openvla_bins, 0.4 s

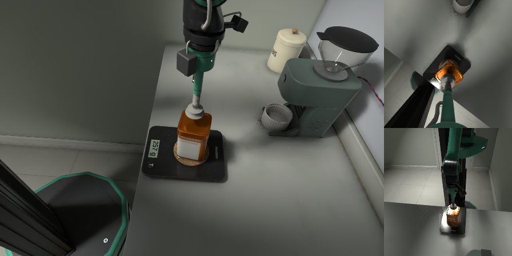R 7 -36 530, -7 65 76, 68 58 -44, 40. Camera 548, 7 -65 -76

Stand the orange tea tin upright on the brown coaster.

94 101 103 128 128 128 255
